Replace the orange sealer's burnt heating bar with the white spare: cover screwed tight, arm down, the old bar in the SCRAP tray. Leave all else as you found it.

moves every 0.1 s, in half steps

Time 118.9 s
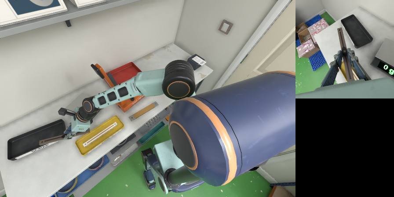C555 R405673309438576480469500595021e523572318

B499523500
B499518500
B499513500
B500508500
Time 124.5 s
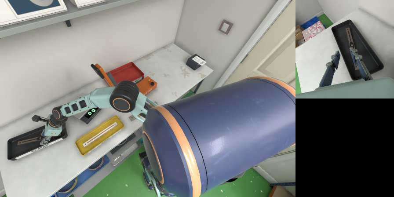C555 R363698312437575480469500595041e485599321

R582494443500492500500
R579496447500492500500
R566496453501492497500
R549498464501494497500
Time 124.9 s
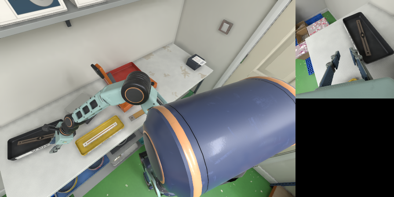C555 R382697300438575477463499593041e495589323

R532498478
R516500490499498498500
hold
hold
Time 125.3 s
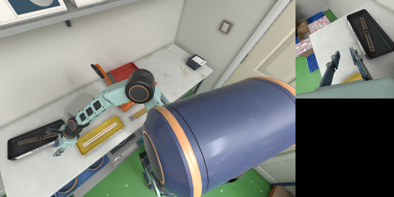C555 R387696297439576476462498592041e497587323

hold
hold
B500497500
B500491500
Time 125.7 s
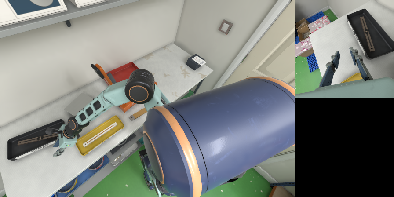C555 R387697297439576476462499592041e497587323

B501485500
R502498499 B501480500
B502475500
B502471500
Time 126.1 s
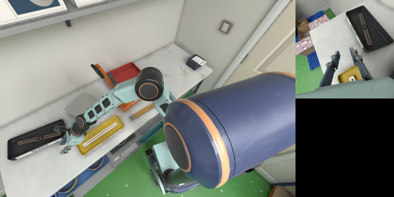C555 R396696300439576476462499592041e505587326

B502469500
B501467500
B501465500
B502464500
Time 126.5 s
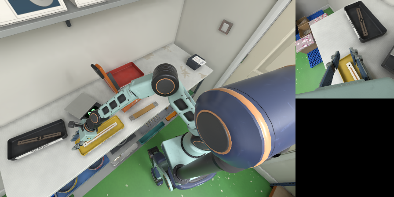C555 R410696306439576476462499592041e518587331

B502466500
B502468500
B501470500
B501474500
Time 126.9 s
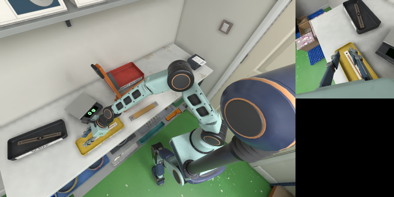C555 R423696311439576476462499592041e532587337

B501478500
B501483500
B501489500
B501495500
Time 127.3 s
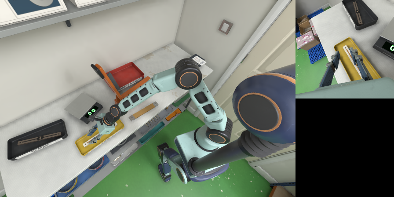C555 R429696314439576476462499592041e539587340

hold
hold
hold
hold
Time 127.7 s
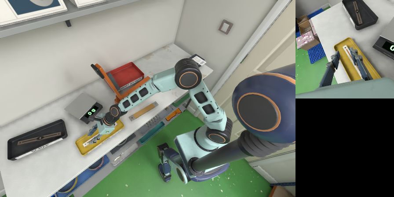C555 R429696314439576476462499592041e539587340

R510500509500496500500
R520500520502492499500
R532500535503486501500
R543500544503480501500
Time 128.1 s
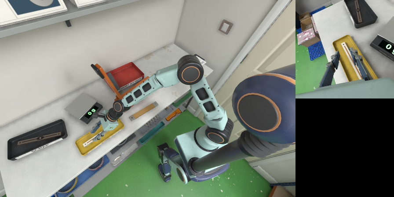C555 R433696318441576473456497590041e542587345

R554500555502476499500
R558500562502472499500
R554500555503474501500
R546500547503478501500
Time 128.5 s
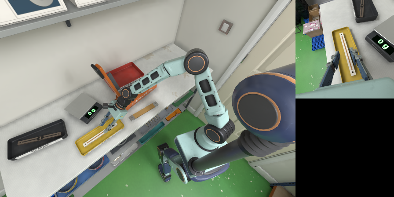C555 R445696331446576464440496580041e552588359

R535502534502484499500
R521502524502490499500
R510500509
R503500503
